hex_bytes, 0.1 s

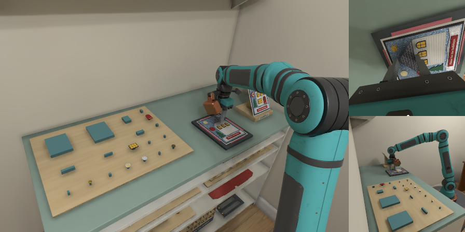R 265 591 915, 1 100 -1, 59 -1 -81, 44. Camera 1417, 4 55 83, 100 -8 0

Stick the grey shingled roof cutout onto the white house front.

7FD7FE82F7D57FF80F9F9
